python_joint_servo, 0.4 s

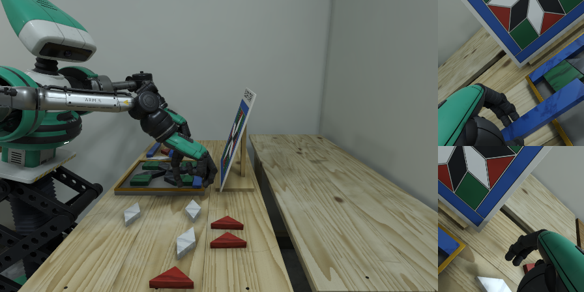R joints -46 112 58 109 76 -51 41, 583 -277 878, 0 2 -100, 99 12 1, 47, tips 15 16 125, 24 78 125, 7 78 125, -10 40 66, -22 40 59. L joints 110 52 -95 130 56 -81 81, 485 107 873, 0 1 -100, -100 -1 0, 20, tips 15 -30 124, 23 -66 125, 6 -66 125, -10 -42 56, -22 -42 50. Torso joints 154. Base. Camera 652 -926 1155, -1 96 -27, 100 1 0
right.servo_j([-0.809, 1.958, 1.005, 1.901, 1.327, -0.885, 0.707])
right.gripper.move(0.047)
right.move_thumb(0.015, 0.016, 0.125)
right.move_index(0.024, 0.078, 0.125)
right.move_middle(0.007, 0.078, 0.125)
right.move_ring(-0.010, 0.040, 0.066)
right.move_little(-0.022, 0.040, 0.059)
left.servo_j([1.924, 0.913, -1.653, 2.271, 0.984, -1.418, 1.422])
left.gripper.move(0.020)
left.move_thumb(0.015, -0.030, 0.124)
left.move_index(0.023, -0.066, 0.125)
left.move_middle(0.006, -0.066, 0.125)
left.move_ring(-0.010, -0.042, 0.056)
left.move_little(-0.022, -0.042, 0.050)
torso.move(0.154)
base.move(0.000, 0.000, 0.000)

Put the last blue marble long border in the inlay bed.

right.servo_j([-0.817, 1.803, 0.993, 1.750, 1.506, -0.832, 0.275])
right.gripper.move(0.048)
right.move_index(0.023, 0.078, 0.125)
left.servo_j([1.931, 0.560, -1.620, 2.299, 1.020, -1.630, 1.735])
left.gripper.move(0.005)
left.move_thumb(0.016, -0.042, 0.121)
left.move_index(0.023, -0.059, 0.123)
left.move_middle(0.006, -0.060, 0.123)
left.move_little(-0.021, -0.041, 0.051)
